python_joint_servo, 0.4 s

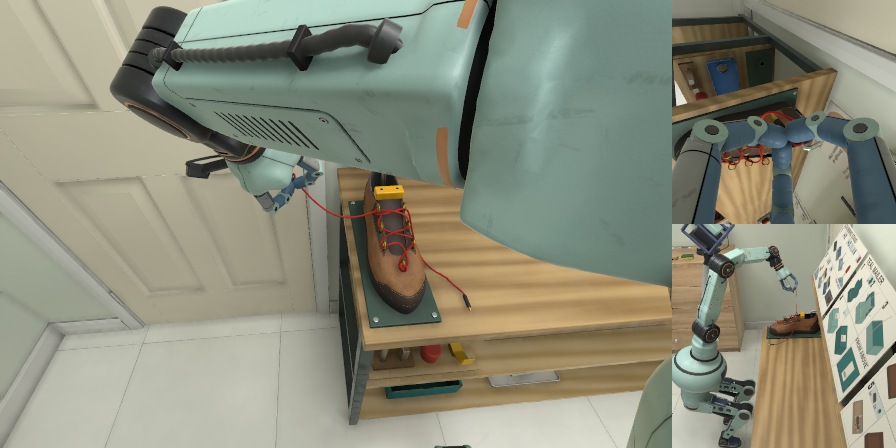R joints -47 5 87 -45 73 87, 474 241 1006, 50 -26 -83, 71 -42 56, 1, tips 0 -5 130, 10 4 133, -10 3 133. Torso joints 60. Base. Head -5 46. Camera 92 204 1305, 70 -6 -72, -8 -100 0
arm.servo_j([-0.819, 0.095, 1.520, -0.786, 1.267, 1.520])
arm.gripper.move(0.001)
arm.move_thumb(0.000, -0.005, 0.130)
arm.move_index(0.010, 0.004, 0.133)
arm.move_middle(-0.010, 0.003, 0.133)
torso.move(0.060)
base.move(0.000, 0.000, 0.000)
head.move(-0.082, 0.799)

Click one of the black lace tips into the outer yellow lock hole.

arm.servo_j([-0.733, 0.022, 1.676, -0.972, 1.214, 1.638])
arm.gripper.move(0.000)
arm.move_thumb(0.000, 0.000, 0.127)
arm.move_index(-0.004, -0.002, 0.123)
arm.move_middle(0.004, -0.002, 0.123)
head.move(-0.085, 0.799)
